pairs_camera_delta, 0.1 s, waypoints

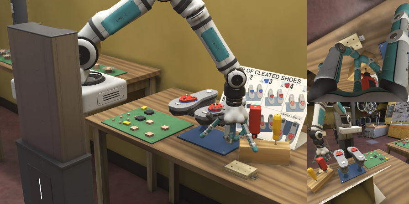R 295 147 1605, 2 94 35, 57 -30 77, 4, tips 0 -9 133, 108 -35 134, 7 9 133, -7 7 133, -104 -34 137. Base. Camera 809, -2 -94 -35

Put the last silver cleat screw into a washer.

position x=-54 y=-82 z=-21 rotation rx=+0.4 ry=+0.0 rz=+0.7 grip=-4 thumb thumb_x=+0 thumb_y=+1 thumb_z=-1 index index_x=+1 index_y=+0 index_z=+0 middle middle_x=-2 middle_y=-2 middle_z=-1 ring ring_x=+2 ring_y=-1 ring_z=-2 little little_x=-3 little_y=+0 little_z=-3 | base forward=+0 left=+0 turn_left=+0.0
